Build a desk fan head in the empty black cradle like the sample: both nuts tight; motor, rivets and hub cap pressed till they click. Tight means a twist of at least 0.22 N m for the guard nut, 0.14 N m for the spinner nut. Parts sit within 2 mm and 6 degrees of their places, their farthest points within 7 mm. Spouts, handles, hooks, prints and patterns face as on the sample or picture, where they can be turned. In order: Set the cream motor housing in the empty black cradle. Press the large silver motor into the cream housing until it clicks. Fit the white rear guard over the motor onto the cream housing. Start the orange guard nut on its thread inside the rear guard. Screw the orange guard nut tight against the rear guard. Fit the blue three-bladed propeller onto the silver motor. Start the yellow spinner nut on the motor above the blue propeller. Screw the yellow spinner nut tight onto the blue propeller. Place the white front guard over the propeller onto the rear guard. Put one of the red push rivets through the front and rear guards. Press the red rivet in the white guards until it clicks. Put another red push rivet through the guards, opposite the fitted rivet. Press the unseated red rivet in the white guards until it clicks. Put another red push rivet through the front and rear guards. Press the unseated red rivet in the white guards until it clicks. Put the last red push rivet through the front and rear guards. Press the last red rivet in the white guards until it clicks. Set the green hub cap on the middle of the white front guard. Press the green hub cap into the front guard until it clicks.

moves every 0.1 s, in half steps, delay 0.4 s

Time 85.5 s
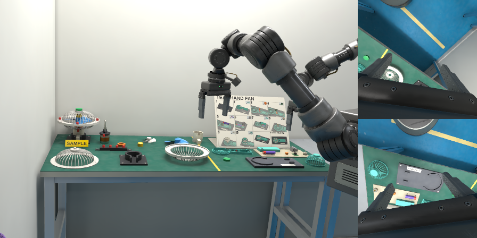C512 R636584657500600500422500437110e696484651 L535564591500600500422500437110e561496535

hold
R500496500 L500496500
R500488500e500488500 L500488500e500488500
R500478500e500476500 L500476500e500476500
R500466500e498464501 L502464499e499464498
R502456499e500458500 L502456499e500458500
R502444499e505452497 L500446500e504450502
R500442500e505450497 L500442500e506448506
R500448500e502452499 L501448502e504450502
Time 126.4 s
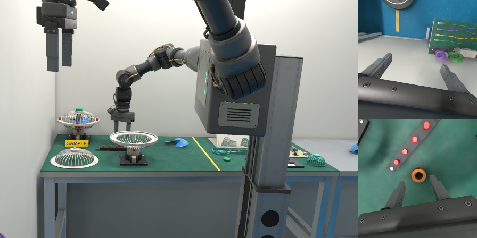C512 R434621701501600500407501537055e484517704 L437514451500600500508500400110e499446441

hold
hold
hold
R497512499498500501500
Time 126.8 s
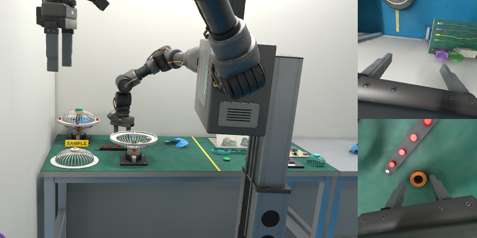C512 R434627701501600500407501537055e482520703 L437514451500600500508500400110e499446441

R498522501
R498528501
R498524501501500502460
R500514500501500502460
R500504500500500500460
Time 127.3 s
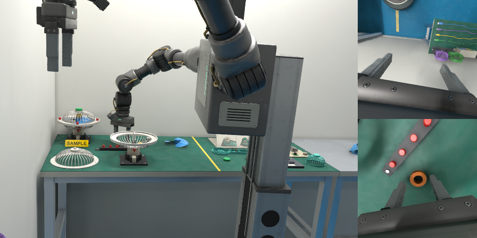C512 R434628701500600500407500537055e482520703 L437514451500600500508500400110e499446441

R500500500500500500461
R500498500
R502486499
R500470500
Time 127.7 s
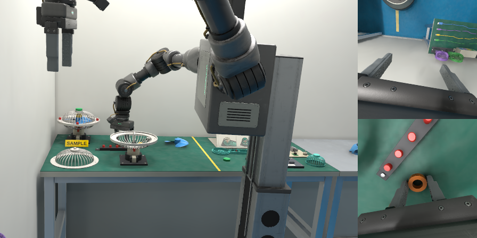C512 R433633701500600500407500537039e480523702 L437514451500600500508500400110e499446441

R501448502
R502434499
R503438493500494500500
R506450484500486500500
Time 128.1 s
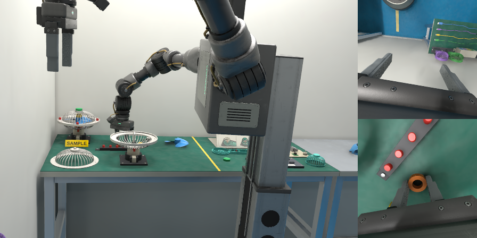C512 R433632701500600500407500537038e481522702 L437514451500600500508500400110e499446441

R515450461500468500500
R524438439500450500500
R533426416499434498500
R540420404501426497500
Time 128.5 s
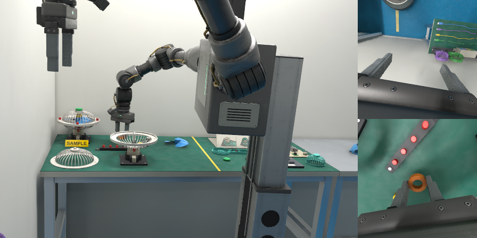C512 R434621701499600500407499536038e485517705 L437514451500600500508500400110e499446441

R545420398501426497500
R546424393500428500500e498466497
R550436390499438498500
R551450389499452498500
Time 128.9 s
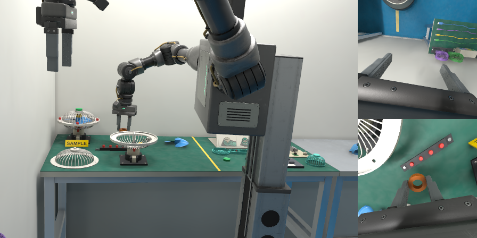C512 R437611692499600500401499512038e489512707 L437514451500600500508500400110e499446441

R550482395499470498500
R541512410499484498500
R526532442
R511534473
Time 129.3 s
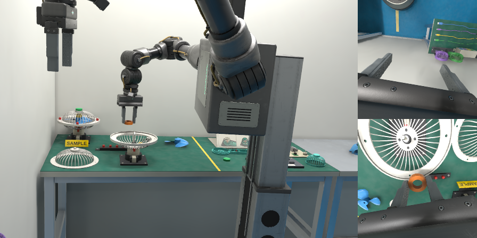C512 R446594669499600500409499459038e490506707 L437514451500600500508500400110e499446441

R504524492
hold
hold
hold
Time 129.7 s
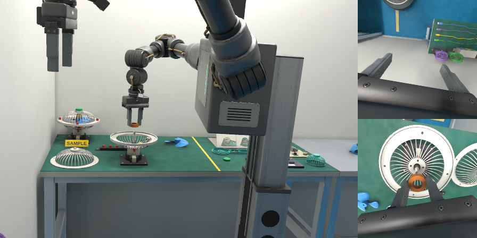C512 R454594652499600500416500446038e481505702 L437514451500600500508500400110e499446441

hold
hold
R498512501
R501524502
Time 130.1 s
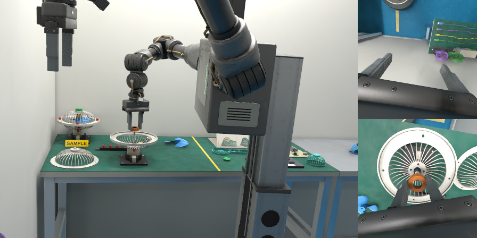C512 R455597651500600500416500446038e480506702 L437513451500600500508500400110e499446441

R501542502e490516492
R500552500e487520492
R499550498
R500540500
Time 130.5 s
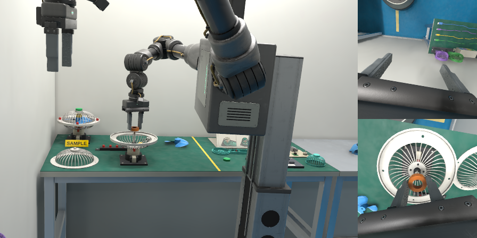C512 R455598651500600500416500446038e480506702 L437514451500600500508500400110e499446441

R501530502
R503524501
R500518500
R499514498500504500500
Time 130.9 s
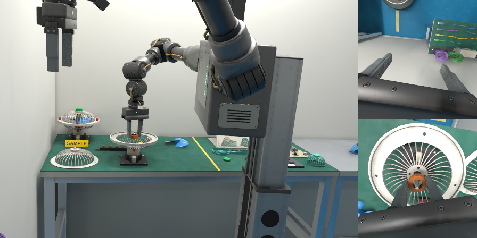C512 R455607651500600500416500446038e477510700 L437514451500600500508500400110e499446442

R499508498500526500500
R500504500500556500500
R500502500500588500500
R500502500500608500500e497500499
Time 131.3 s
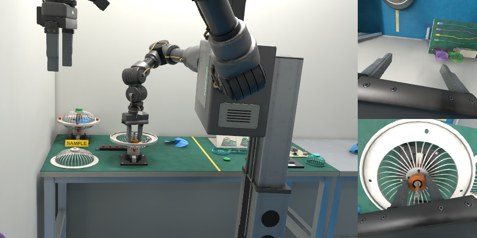C512 R455612651500600500416500446038e477513700 L437514451500600500508500400110e499446442

R500502500500618500500
R500502500500620500500
R500502500500622500500
R500502500500622500500e500500500 Le502500499
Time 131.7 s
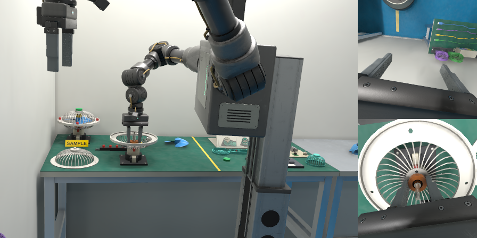C512 R455613651500600500403500477038e476514700 L437514451500600500508500400110e499446442

R500502500498622501500
R502502499498622501500
R502502499498620501500e502504499
R502502499499622498500
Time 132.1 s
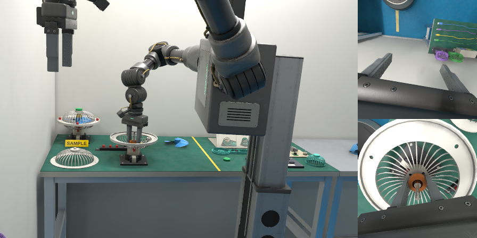C512 R455613651500600500411500546038e476515700 L437514451500600500508500400110e499446441

R500502500499620498500
R500502500498622501500
R500502500498622501500e503502501
R499502498498622501500
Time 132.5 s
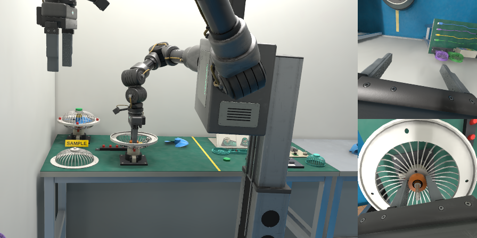C512 R455613651500600500474499597038e477515700 L437514451500600500508500400110e499446441

R501502497498622501500
R501502497498622501500
R499502498498620501500e500498500
R499502498498620501500
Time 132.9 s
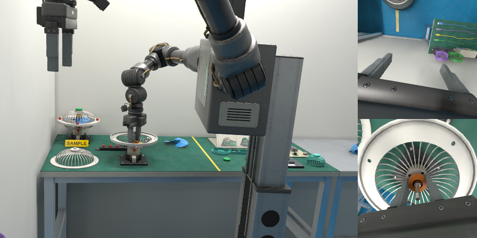C512 R455613652500600500562500579038e477516700 L437514451500600500508500400110e499446441

R499502498498622501500
R499502498498622501500
R499502498498622501500
R499502498499622503500e501500502
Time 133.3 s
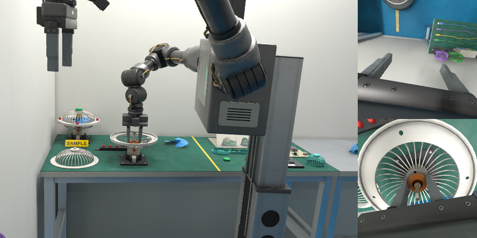C512 R455613652500600500600500508038e477516700 L437514451500600500508500400110e499446441

R499502498501620502500
R497502499500618500500
R497502499500604500500
R497502499501582502500
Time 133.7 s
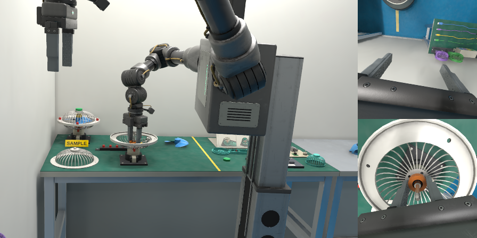C512 R455613652501600500573500432038e478517700 L437514451500600500508500400110e499446441

R497502499501548502500
hold
hold
hold
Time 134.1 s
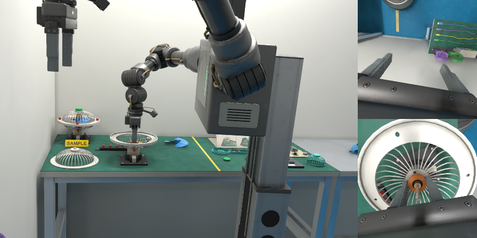C512 R455614651501600500512500401038e478517700 L437514451500600500508500400110e499446441

R500500500500500500500
hold
hold
hold
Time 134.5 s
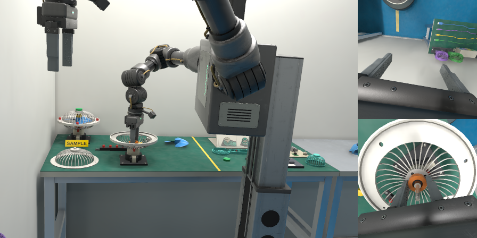C512 R455614651500600500483500402038e478518701 L437514451500600500508500400110e499446441

R500500500500500500510
R500500500500500500509
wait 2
R500500500500488500500
R498500501501462502500
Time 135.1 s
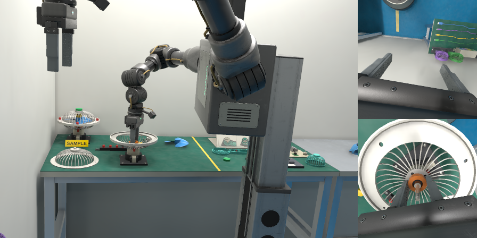C512 R455614651500600500482500402038e478518701 L437514451500600500508500400110e499446441

R497500499501430502500
R499500498500400500500
R500500500500382500500e496496498
R500500500500374500500
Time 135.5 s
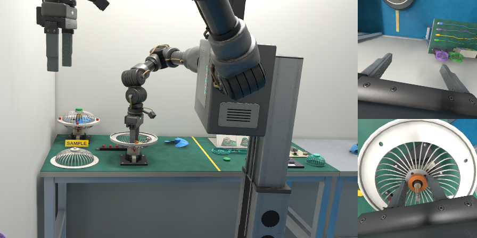C512 R455614651500600500485500401047e478518701 L437514451500600500508500400110e499446441

R500500500500370500500
R500500500500370500500
R501500502500372500500e499496498
R500500500501374502500
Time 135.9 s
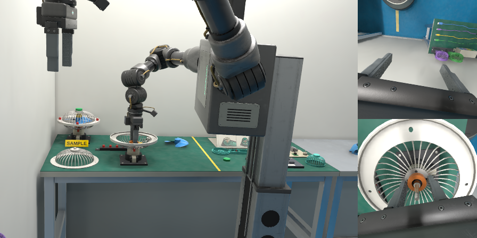C512 R455614651500600500543500410047e478518701 L437514451500600500508500400110e499446441

R500500500501372502500
R500500500500370500500e498498497
R500500500500370500500
R500500500500370500500
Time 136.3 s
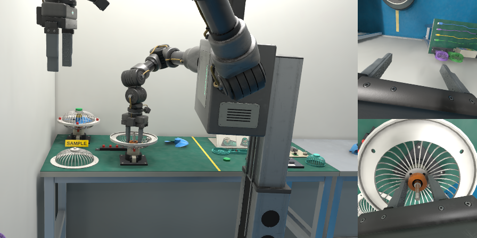C512 R455614652500600500597500476047e478517701 L437514451500600500508500400110e499446441

R500500500500372500500e497494499
R500500500500372500500
R500500500501372502500
R502500499501372502500
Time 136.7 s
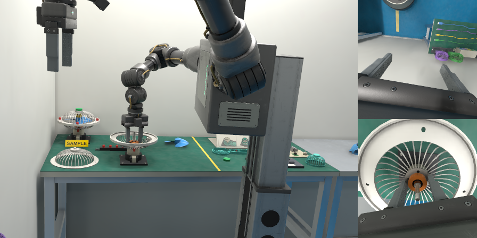C512 R455614651500600500581500559047e477517700 L437514451500600500508500400110e499446441

R501500502500372500500e499494498
R501500502500372500500
R500498500500372500500
R499498498500372500500
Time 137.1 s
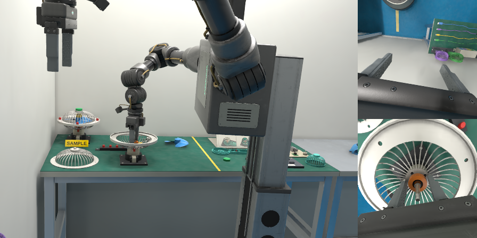C512 R455614651500600500507500600047e477516700 L437514451500600500508500400110e499446441

R500500500500372500500e499496498
R500500500500372500500
R500500500500372500500
R500500500500372500500e500496500
